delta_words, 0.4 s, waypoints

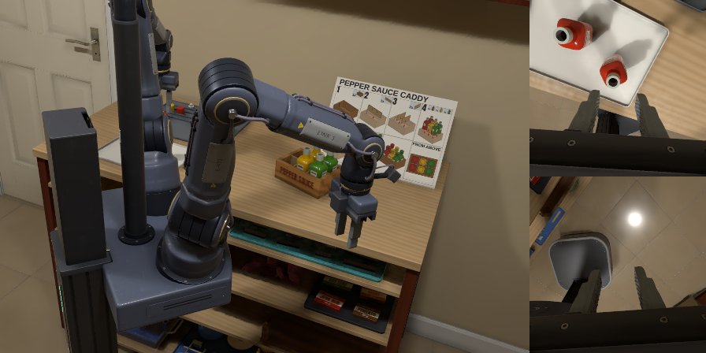R 228 720 1000, 0 100 0, 42 0 -91, 40. L -284 762 1706, 0 100 0, 99 0 -12, 43. Base. Camera 962, 4 50 86, 100 -7 0

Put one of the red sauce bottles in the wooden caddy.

R right 0 L left 9 down 23 away 1 ccw 1 B500500500
